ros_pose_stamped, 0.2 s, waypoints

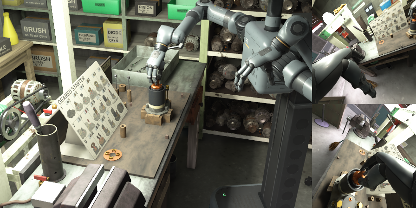R 538 -95 1021, 2 3 -100, 60 80 3, 19, tips 17 29 123, 25 65 125, 6 64 125, -14 42 57. L 250 422 1249, 0 1 -100, -100 0 0, 96, tips 17 13 122, 29 -106 123, 6 -107 125, -18 -107 121. Base. Camera 677 1584 1848, -7 -87 -49, -100 8 -1
right_pose: {position: {x: 0.5378, y: -0.0953, z: 1.0207}, orientation: {x: 0.319, y: 0.948, z: 0.017, w: 0.003}}
right_gripper: {position: 0.0190}
right_thumb: {thumb_x: 0.0171, thumb_y: 0.0292, thumb_z: 0.1233}
right_index: {index_x: 0.0252, index_y: 0.0652, index_z: 0.1248}
right_middle: {middle_x: 0.0056, middle_y: 0.0641, middle_z: 0.1245}
right_ring: {ring_x: -0.0135, ring_y: 0.0424, ring_z: 0.0566}
left_pose: {position: {x: 0.2498, y: 0.4222, z: 1.2487}, orientation: {x: -0.707, y: 0.707, z: 0.004, w: 0.001}}
left_gripper: {position: 0.0960}
left_thumb: {thumb_x: 0.0169, thumb_y: 0.0127, thumb_z: 0.1220}
left_index: {index_x: 0.0291, index_y: -0.1060, index_z: 0.1235}
left_middle: {middle_x: 0.0056, middle_y: -0.1069, middle_z: 0.1246}
left_ring: {ring_x: -0.0180, ring_y: -0.1070, ring_z: 0.1210}
base: {forward: 0.0000, left: 0.0000, turn_left: 0.000}

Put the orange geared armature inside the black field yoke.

right_pose: {position: {x: 0.5359, y: -0.0949, z: 1.0175}, orientation: {x: 0.319, y: 0.948, z: 0.017, w: 0.004}}
right_gripper: {position: 0.0043}
right_thumb: {thumb_x: 0.0215, thumb_y: 0.0552, thumb_z: 0.1133}
right_index: {index_x: 0.0242, index_y: 0.0509, index_z: 0.1206}
right_middle: {middle_x: 0.0056, middle_y: 0.0529, middle_z: 0.1189}
right_ring: {ring_x: -0.0135, ring_y: 0.0430, ring_z: 0.0567}
left_pose: {position: {x: 0.2487, y: 0.4224, z: 1.2488}, orientation: {x: -0.707, y: 0.707, z: 0.004, w: 0.001}}
